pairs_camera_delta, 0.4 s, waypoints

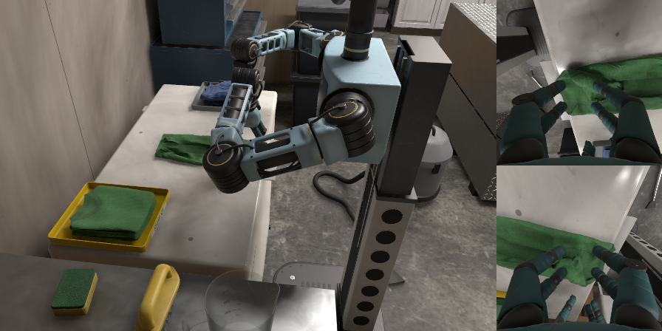R -19 -166 1350, -3 88 47, 100 -1 10, 37, tips 18 -27 131, 19 26 131, -19 26 131, -19 -27 131. L -5 -72 1239, 1 72 69, -97 -17 20, 37, tips 18 27 131, 19 -26 131, -19 -27 131, -19 26 131. Base. Camera 764, 1 -81 -59

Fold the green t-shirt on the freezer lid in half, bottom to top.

R: position x=+53 y=+56 z=+3 rotation rx=-1.0 ry=+11.0 rz=+5.4 grip=+1 thumb thumb_x=+0 thumb_y=+0 thumb_z=+0 index index_x=+0 index_y=+0 index_z=+0 middle middle_x=+0 middle_y=+0 middle_z=+0 ring ring_x=+0 ring_y=+0 ring_z=+0 | L: position x=+23 y=+29 z=+25 rotation rx=+0.0 ry=-5.8 rz=-5.4 grip=-1 thumb thumb_x=+0 thumb_y=+0 thumb_z=+0 index index_x=+0 index_y=+0 index_z=+0 middle middle_x=+0 middle_y=+0 middle_z=+0 ring ring_x=+0 ring_y=+0 ring_z=+0 | base forward=+0 left=+0 turn_left=+0.0
